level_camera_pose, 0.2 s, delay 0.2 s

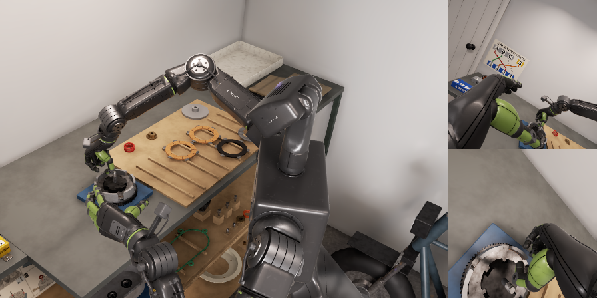R -292 1040 1277, 28 95 -12, -82 30 48, 15, tips 17 26 106, 17 68 107, 6 43 74, -10 40 65, -21 39 59. L -172 803 904, -5 24 97, 97 24 -1, 96, tips 15 12 123, 21 -106 124, 4 -106 125, -13 -107 122, -28 -104 102. Base. Camera 1107, 5 58 81, 100 -9 0
R427760569528595488418530548015t500500500i500500500m500500500r500500500l500500500 L457701476495524597597524499096t500500500i500500500m500500500r500500500l500500500 B500500500

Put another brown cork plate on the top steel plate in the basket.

R426760570528595488418530548019t500497500i500503500r500500501
